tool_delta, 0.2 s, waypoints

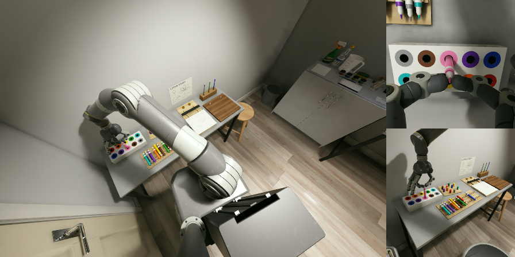R -495 805 390, 4 99 -10, -80 -2 -60, 3, tips 0 -15 158, 30 95 176, 0 11 160, -30 95 176. Base. Camera 1703, 0 85 53, 100 0 0

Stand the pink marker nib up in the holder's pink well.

R498499519500500500497t500506497i500500500m500492496r500501500 B500500500
